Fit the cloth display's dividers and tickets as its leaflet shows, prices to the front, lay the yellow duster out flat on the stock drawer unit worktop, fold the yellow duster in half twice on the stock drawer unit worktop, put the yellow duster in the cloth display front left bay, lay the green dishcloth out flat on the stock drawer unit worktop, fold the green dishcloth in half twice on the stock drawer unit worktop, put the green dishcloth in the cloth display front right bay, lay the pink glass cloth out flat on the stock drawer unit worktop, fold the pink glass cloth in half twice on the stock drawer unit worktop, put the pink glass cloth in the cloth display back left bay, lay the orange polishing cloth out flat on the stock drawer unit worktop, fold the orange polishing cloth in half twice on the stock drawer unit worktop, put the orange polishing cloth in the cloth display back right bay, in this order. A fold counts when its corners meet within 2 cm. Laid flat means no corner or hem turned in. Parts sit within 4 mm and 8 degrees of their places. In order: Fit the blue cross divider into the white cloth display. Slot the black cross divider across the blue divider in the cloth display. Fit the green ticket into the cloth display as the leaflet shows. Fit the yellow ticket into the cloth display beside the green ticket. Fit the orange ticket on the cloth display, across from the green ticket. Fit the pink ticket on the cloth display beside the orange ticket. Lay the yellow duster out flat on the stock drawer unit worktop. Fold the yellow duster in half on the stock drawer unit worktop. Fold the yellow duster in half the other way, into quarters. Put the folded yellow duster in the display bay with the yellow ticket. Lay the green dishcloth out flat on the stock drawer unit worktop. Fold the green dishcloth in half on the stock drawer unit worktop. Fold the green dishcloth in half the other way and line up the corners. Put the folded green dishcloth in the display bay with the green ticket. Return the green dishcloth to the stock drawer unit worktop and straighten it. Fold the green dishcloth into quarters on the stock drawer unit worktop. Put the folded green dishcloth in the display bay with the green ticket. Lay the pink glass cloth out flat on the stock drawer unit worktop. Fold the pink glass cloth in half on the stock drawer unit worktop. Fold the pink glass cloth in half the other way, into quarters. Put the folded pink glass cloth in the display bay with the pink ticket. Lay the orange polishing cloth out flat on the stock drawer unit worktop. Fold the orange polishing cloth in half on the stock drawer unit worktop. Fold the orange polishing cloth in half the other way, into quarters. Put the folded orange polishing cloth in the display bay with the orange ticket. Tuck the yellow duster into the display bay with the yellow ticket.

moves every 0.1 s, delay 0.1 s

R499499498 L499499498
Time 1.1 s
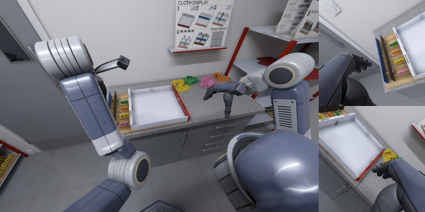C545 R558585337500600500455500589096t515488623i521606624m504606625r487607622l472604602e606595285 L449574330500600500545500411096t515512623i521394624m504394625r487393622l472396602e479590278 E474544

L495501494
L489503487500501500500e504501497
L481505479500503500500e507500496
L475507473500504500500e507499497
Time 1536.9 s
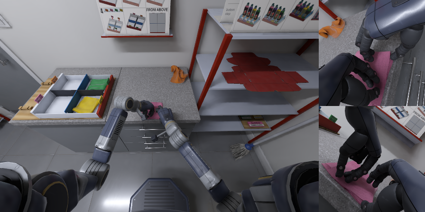C552 R500652350480581555472442576035t515522625i524573626m506572626r491541566l479539560e565633240 L482655352500600501429500429005t515463624i524443625m506443625r490460566l479461559e438629267 E500552

Rt500490500 L495499502
L495500502m500499500
L496500502
L496499501m499500500
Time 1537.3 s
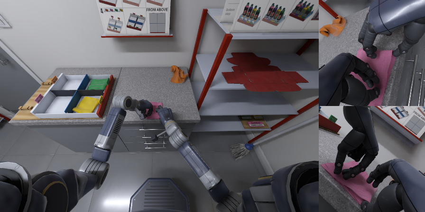C552 R500652350480581555472442576036t515521625i524573626m506572626r491541566l479539560e565633240 L481655353500600501429500429005t515463624i524443625m506443625r490460566l479461559e437629267 E500552

R500501499 L496500501i500501500m500501500
L497500501
R501502499
Rt500492500
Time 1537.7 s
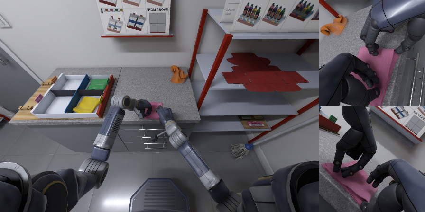C552 R500652350480581555472442576037t515520625i524573626m506572626r491541566l479539560e565633240 L479654354500600501429500429005t515463624i524444626m506443625r490460566l479461559e437629268 E500552

L500499499
Rt500492500
hold
R500501499t500493501
hold
R500502499t500494501 L500497499
L500493499i500499499
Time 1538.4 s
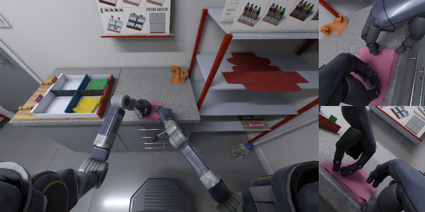C552 R500652350480581555472442576038t515520624i524573626m506572626r491541566l479539560e565633240 L479654353500600501429500429005t515463624i524444625m506444625r490460566l479461559e437629268 E500552

L499488500500499499500i500499500m500499500
R500501500t499494501 L498484500501499498500
L495482500503497496500t500502500i500497500m500497500
R500502499 L492481500506494494500i500498500
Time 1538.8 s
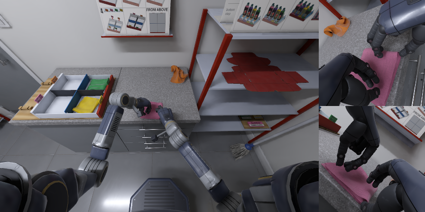C552 R500652350480581555472442576038t515520625i524573626m506572626r491541566l479539560e565633240 L478649354502600502430503428006t515463624i524443625m506443625r490460566l479461559e436629268 E500552

Rt500496500 L491482500509492493500t500504500i500496500m500496500
L491483501509492492500m500498500
R501501500 L490485503509492492500t500504500i500496500m500496500
L490487506510492493500
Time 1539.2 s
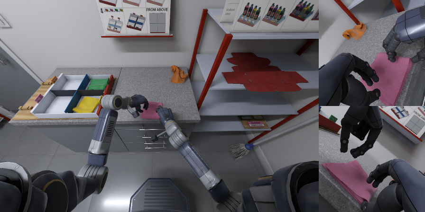C552 R500652350480581555472442576037t515521624i524573626m506572626r491541566l479539560e565633240 L475641355512598515440519422013t515467624i524439625m506439625r490460566l479461559e438631260 E500552

R500501500 L491492507509493494500t500503500i500498500m500497500
L493496506506495496500i500499500
Rt499496501 L496498504504497497500
hold
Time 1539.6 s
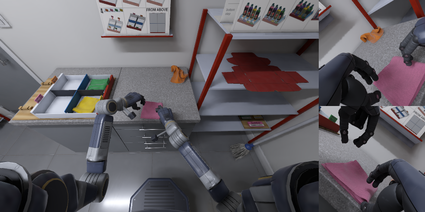C552 R500652350480581555472442576037t515520624i524573626m506572626r491541566l479539560e565633240 L471638358518594528450533420019t515470624i524436625m506436625r490460566l479461559e440632256 E500552

Rt499497501
hold
R501502500t500497500
R501501500 L500500497501500500500t500503500i500497500m500498500
R501498500 L500501493503501498500
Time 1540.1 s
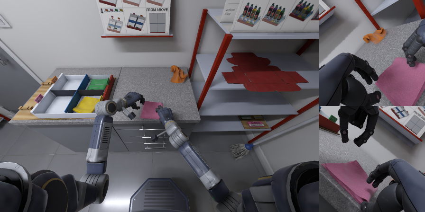C552 R500652350480581554472442576037t515521625i524573626m506572626r491541566l479539560e565633240 L471638359518594529451534420020t515471624i524436625m506436625r490460566l479461559e440633255 E500552

R500495500501498500500 L499502489505502497500t500507500i500493500m500494500
R500491499t499498500 L499503485507502496500t500505500i500495500
R501490497501496500500i500502500m500503500 L501505482507502495500t500507500i500493500m500492500
R501493493501494501500 L502507484507502495500t500505500i500495500
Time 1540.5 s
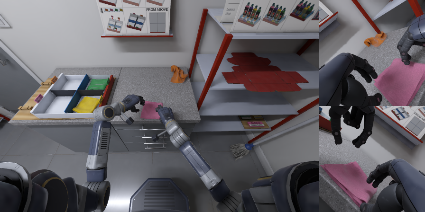C552 R500650350478581554470442575040t515518625i524573626m506572626r491541566l479539560e567633240 L471639354524590536451543425032t515477624i524429625m507430625r490460566l479461559e445634244 E500552

R502496491502493501500t500497500i500505500m500506500 L503510486507503495500t500507500i500493500m500493500
R502498490502493501500 L503512487506503496500t500506500i500494500m500494500
R502498490501493501500t501495500i500506500m500506500 L504512487506502496500t500507500i500494500m500494500
R502499490501492501500 L504512487506502495500t500507500i500494500m500494500
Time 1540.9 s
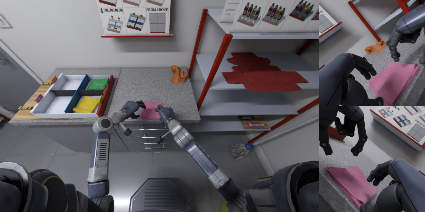C552 R501648347472580554463440570048t515515625i524578626m506578626r491541566l479539560e577630242 L473643348531584544451554431048t515484624i524421625m507421625r490460566l479461559e451634235 E500552

R502502492502492501500t500494500i500506500m500506500 L502513489506502495500t500506500i500494500m500494500
R504508496502492501500t500494500i500505500m500505500 L499515493506502496500t500506500i500494500m500494500
R505512498501492501500t500494500i500506500m500506500 L496517496505502497500t500506500i500494500m500494500
R506513500501493501500t500494500i500506500m500506500 L494517498504502497500t500506500i500495500m500495500
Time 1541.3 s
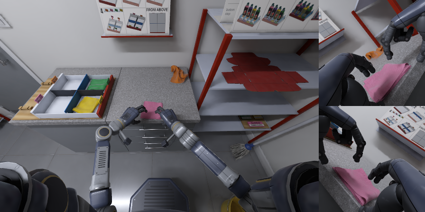C552 R502650345465578552455437564061t515509625i524584626m506585626r491541566l479539560e587626247 L473649345538578550453563438063t515492624i524414625m507414625r490460566l479461559e454633230 E500552

R506513500502494501500t500493500i500507500m500507500 L495516500503502497500t500506500i500495500m500495500
R505514501501495501500 L496515502503502498500
R502515502501496501500 L498515503502501499500
R501515504 L499515505501500499500
